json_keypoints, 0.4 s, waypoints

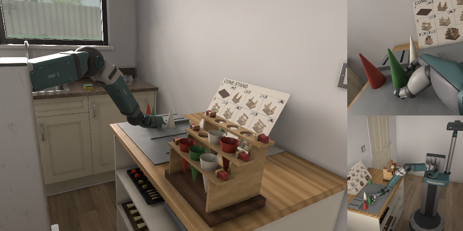R 528 -640 23, 80 -20 -57, -24 -97 0, 35, tips 15 12 124, 15 81 125, 7 43 74. Base. Camera -593 -130 473, 83 -47 -31, -48 -88 4
{"arm": {"points": [432.8, -616.6, 91.4, 534.9, -613.5, 22.6, 521.7, -667.0, 22.7], "thumb": [14.8, 12.3, 124.5], "index": [14.8, 81.3, 125.2], "middle": [6.6, 43.4, 73.8]}, "base": [0.0, 0.0, 0.000]}

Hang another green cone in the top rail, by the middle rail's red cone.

{"arm": {"points": [434.7, -617.2, 89.2, 536.0, -617.5, 20.5, 524.5, -664.3, 20.6], "thumb": [15.3, 17.2, 124.5], "index": [14.8, 76.3, 125.2], "middle": [6.7, 43.5, 73.4]}, "base": [-0.1, 0.0, 0.000]}
